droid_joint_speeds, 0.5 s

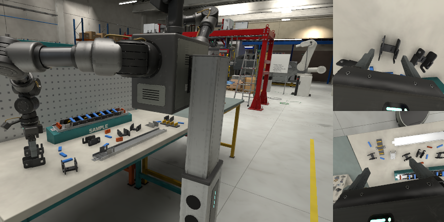R joints 5 134 5 122 -72 42 129, 326 -490 444, 0 0 -100, 0 100 0, 110. L joints 91 32 -121 82 -60 5 27, 569 313 68, 0 0 -100, 91 -40 0, 76. Torso joints 853. Base. Camera -346 802 476, 45 -86 -23, -88 -47 4

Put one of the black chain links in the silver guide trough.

[0.00, 0.00, 0.00, 0.00, 0.00, 0.00, 0.00, 0.00, -0.08, -0.04, 0.00, -0.07, 0.05, -0.02, -0.02, 0.31, 0.000, 0.000, 0.000, 0.000]
